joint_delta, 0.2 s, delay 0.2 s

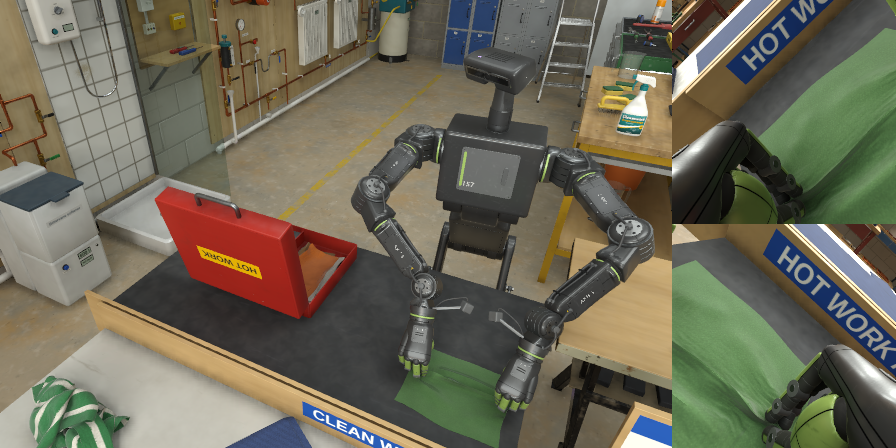R joints 84 14 -112 69 53 -46 75, 627 -35 16, 2 4 -100, 100 8 2, 0, tips 16 26 124, 22 41 122, 6 42 123, -10 43 56, -22 42 51. L joints 86 29 -116 70 67 -30 47, 642 161 16, 2 -3 -100, -97 25 -2, 0, tips 16 -28 124, 22 -42 123, 6 -43 123, -11 -43 56, -22 -42 51. Torso joints 408. Base. Camera 1439 61 996, -77 -31 -56, -38 93 1

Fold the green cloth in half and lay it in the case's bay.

R515502494511510497503499t500516496i499497499m499497498r500500500l500500500 L523502481512514501506500t500484495i499503498m500504497r500500500l501501501 T502 B500500500
